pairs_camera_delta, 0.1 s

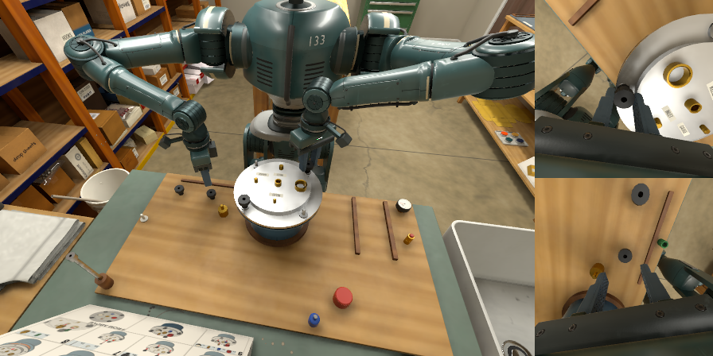R -184 -8 755, 1 68 74, -28 -70 65, 50. L 114 -40 694, 1 67 74, -85 39 -34, 28. Base. Camera 676, -1 -68 -74

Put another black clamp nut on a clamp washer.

R: position x=-1 y=+10 z=+13 rotation rx=+0.0 ry=-0.7 rz=-0.7 | L: position x=+1 y=+0 z=+0 rotation rx=+0.1 ry=+6.1 rz=+6.6 grip=-3 | base forward=+0 left=+0 turn_left=+0.0
